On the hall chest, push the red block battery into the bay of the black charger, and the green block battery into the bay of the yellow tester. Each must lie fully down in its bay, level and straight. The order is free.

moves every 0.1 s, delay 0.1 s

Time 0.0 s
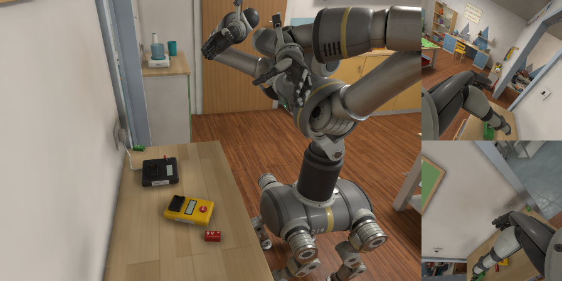C532 R505548464485513402412544519081t513490603i518589604m503590605r489590602l476588586e503574561 L533551374430537440435500576081t513510603i518411604m503411605r489410602l476412586e611525376

hold
Lm500501500
Li498500500m500516499r500509501l500502501
Li496500500m500537488r500536496l502520506
Li496500500m501548468r502554473l505545497
Li497500500m502536463r502545457l506552474
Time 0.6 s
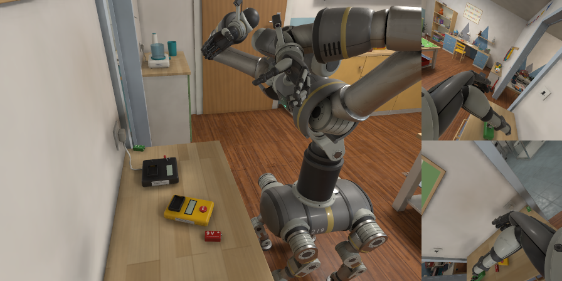C532 R505548464485513402412544519081t513490603i518589604m503590605r489590602l476588586e503574561 L533551374430537440435500576074t513510603i515411604m503437600r489433602l477423590e611525376

Lm502517472r502522461l504534460
Lm501504488
Lm500502494l500500487
Lm500500496r500500498l501500498
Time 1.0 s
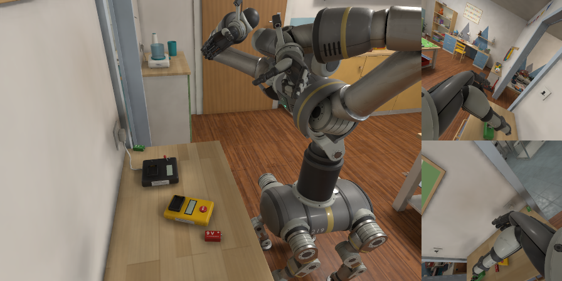C532 R505548464485513402412544519081t513490603i518589604m503590605r489590602l476588586e503574561 L533551374430537440435500576061t513511603i513411604m505463566r491467559l482467553e611525376

Lr500500498l500500498
L499503500502501499500
L499507500504501498500
L498511500507502497500r500500499e502502498
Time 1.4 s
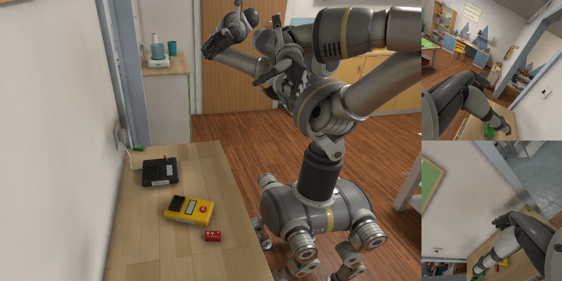C532 R505548464485513402412544519081t513490603i518589604m503590605r489590602l476588586e503574561 L532552374429539441436499577061t513511603i513411604m505463563r491467557l482467551e611525376

L497515501510503496500e503502498
L497518503513504495500r500499499e503504496
L496522505516505494500e503505494
L496525508518507494500e503507493
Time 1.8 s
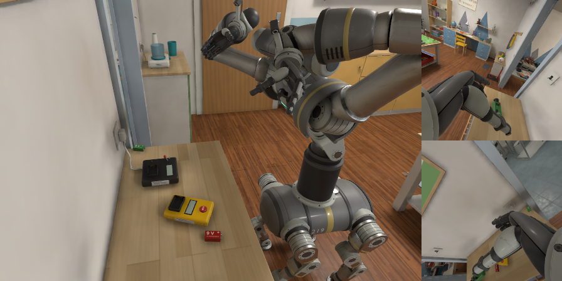C532 R505548464485513402412544519081t513490603i518589604m503590605r489590602l476588586e503574561 L531559376430553452439490579061t513511603i513411604m505463563r491467556l482467551e612526374

L496527512521508494500e504508492
L496527516524508494500e504509492
L494527521527509495500e504510490
L493525526530511497500e504511489
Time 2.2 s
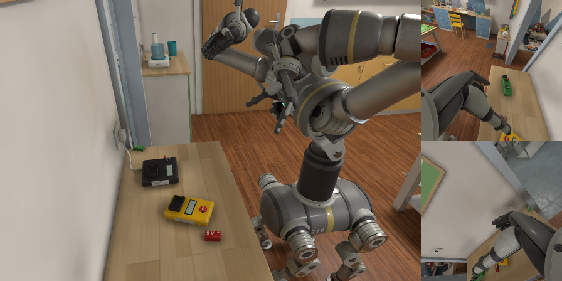C532 R505548464485513402412544519081t513490603i518589604m503590605r489590602l476588586e503574561 L529572383432571482447469579061t513511603i513411604m505463563r491466556l482467551e613529371

L494520532533511499500e505512488
L494514536535511501500e504513488
L491507540536510503500e503515488
L489498541538509506500e503516487
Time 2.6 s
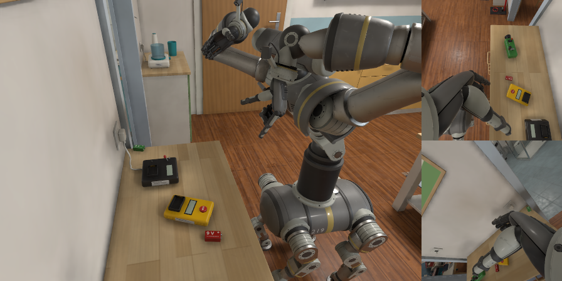C532 R505548464485513402412543519081t513490603i518589604m503590605r489590602l476588586e503574561 L526580399433568529458433561061t513511603i513411604m505463563r491466556l482467551e615534367

L487487540540508509500e503517486
L486475536541505511500e503517486
L484465529542502512500e501519486
L480457519542499514500e501520486
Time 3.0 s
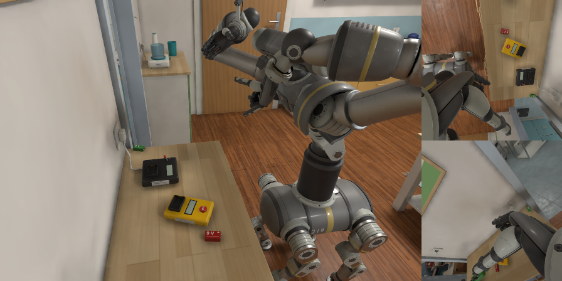C532 R505548464485513402412543519081t513490603i518589604m503590605r489590602l476588586e503574561 L520571417430528566474404513061t513511603i513411604m505463563r491466556l482467551e616541361

L478452506542494515500e501521486
L477448493542490515500e500521486
L475450479541486513500e498521486
L473456464539482510500e497522487
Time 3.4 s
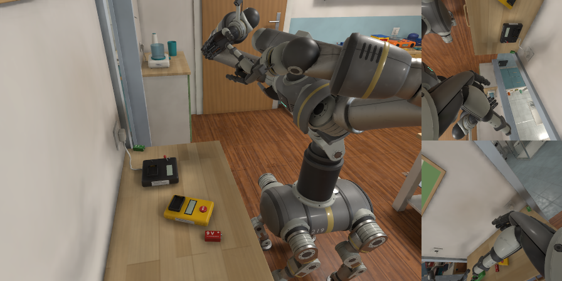C532 R505548464485513402412543519081t513490603i518589604m503590605r489590602l476588586e503574561 L509544416422465552500417445061t513511603i513411604m505463563r491466556l482467551e616551354

L473465451537479506500e497522488
L473477442536477503500e496522489
L474491437534475498500e495522489
L476507435532475493500
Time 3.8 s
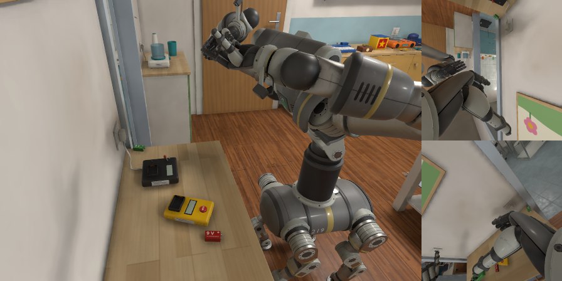C532 R505548464485513402412544519081t513490603i518589604m503590605r489590602l476588586e503574561 L498533394415447505525452416061t513511603i513411604m505463563r491466556l482467551e615558351

L479521437529476489500e494521490
L482534441526478485500e492520491
L483547448521480480500e489522490
L485555456516484477500e486524490
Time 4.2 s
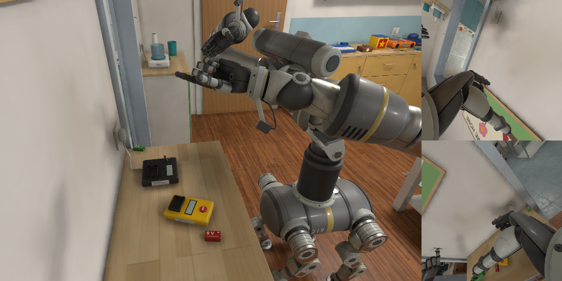C532 R505548464485513402412544519081t513490603i518589604m503590605r489590602l476588586e502574561 L489545365414472457549480415061t513511603i513411604m505463563r491466556l482467551e612567346

L489561466513488475500e485524491
L494564478512493473500e486524492
L498565489512498472500e486520494
L502567495512502471500e485520495
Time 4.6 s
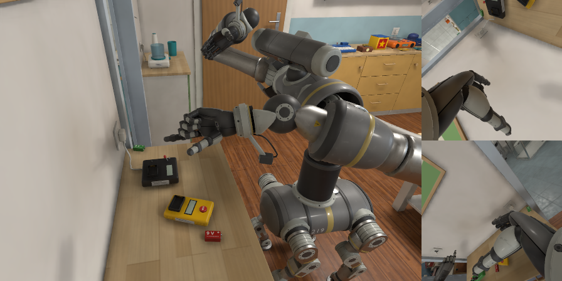C532 R505548464485513402412544519081t513490603i518589604m503590605r489590602l476588586e503574561 L484574352419515443553476419061t513511603i513411604m505463563r491466556l482467551e606577343

L506568500514504470500e486522495
L510564506515506471500
L514557511515508473500
L515551515514509475500
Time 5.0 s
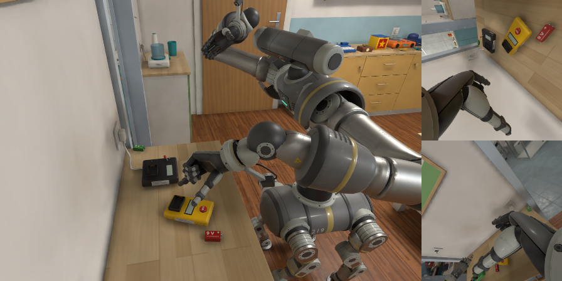C532 R505548464485513402412543519081t513490603i518589604m503590605r489590602l476588586e503574562 L488604353432559457535474410061t513511603i513411604m505463563r491466556l482467551e600586341

L515542516514510478500
L517532517513511482500
L516525517512511485500
L514520515511510488500
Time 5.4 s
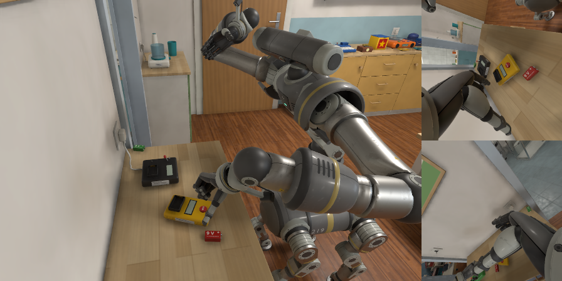C532 R505548464485513402412543519081t513490603i518589604m503590605r489590602l476588586e503574562 L496621361449584481512485402061t513511603i513411604m505463563r491466556l482467551e595593340

L511516513509508490500e494507500
L510511510507507492500e495504499
L507507508506506494500
L504505505504504496500
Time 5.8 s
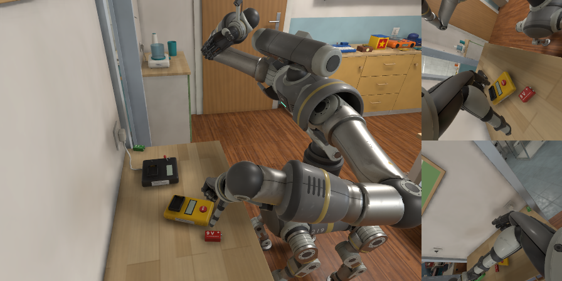C532 R505548465485513402412544519081t513490603i518589604m503590605r489590602l476588586e503574561 L501628367461592498499497400061t513511603i513411604m505463563r491466556l482467551e592597340

L503501502
L502500501
hold
hold
